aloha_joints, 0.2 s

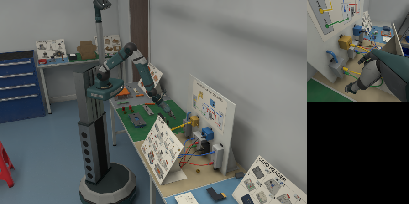R joints -1 42 116 -19 60, 633 49 1075, 29 53 -80, 71 -68 -19, 53, tips 15 0 125, 15 93 125, 6 43 74. Torso joints 859. Base. Camera 1234 -1655 2063, -37 82 -44, 91 41 0
[-0.021, 0.735, 2.022, -0.336, 1.052, 0.55, 0.015, 0.000, 0.125, 0.015, 0.093, 0.125, 0.006, 0.043, 0.074, 0.859, 0.000, 0.000, 0.000]

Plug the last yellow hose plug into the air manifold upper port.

[-0.028, 0.592, 2.160, -0.353, 1.033, 0.55, 0.015, 0.000, 0.125, 0.015, 0.094, 0.125, 0.006, 0.043, 0.074, 0.859, 0.000, 0.000, 0.000]
